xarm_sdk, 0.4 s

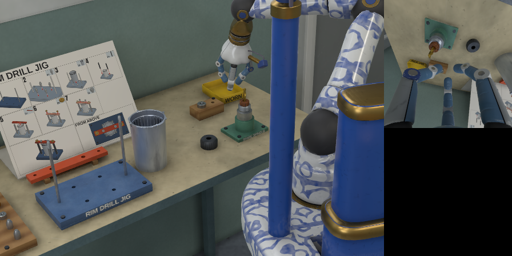R 466 115 187, 26 9 -96, -15 99 5, 26, tips 0 -21 146, 18 11 146, -18 10 146. Base. Camera -1132 553 982, 85 -17 -50, -22 -98 -5
arm.set_servo_cartesian([466.5, 115.1, 186.9, 177.1, 15.6, -172.4])
arm.set_gripper_position(157)
arm.move_thumb(0.0, -21.5, 146.3)
arm.move_index(18.4, 10.5, 146.4)
arm.move_middle(-17.9, 10.3, 146.4)
base.move(0.0, 0.0, 0.0)

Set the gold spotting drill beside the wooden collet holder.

arm.set_servo_cartesian([485.6, 70.8, 172.4, 179.7, 0.5, -201.3])
arm.set_gripper_position(20)
arm.move_thumb(0.0, -9.3, 141.9)
arm.move_index(3.9, 1.6, 139.2)
arm.move_middle(-2.9, 1.4, 139.1)
base.move(-0.1, 0.0, 0.0)
